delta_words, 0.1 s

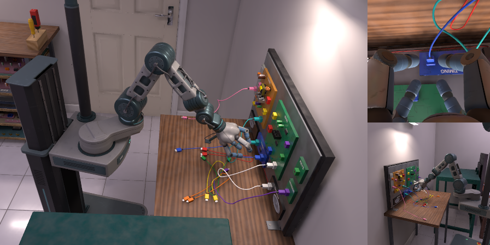R 353 920 1000, 76 65 -4, 51 -56 65, 50, tips 0 -35 157, 35 0 157, 0 34 157, -33 0 157. Base. Camera 1068, 6 62 78, 100 -9 0

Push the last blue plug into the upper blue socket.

R left 33 up 9 away 6 tipaway 9 cw 6 tipleft 6 open 1t500500500i499500500m500500500r500500500
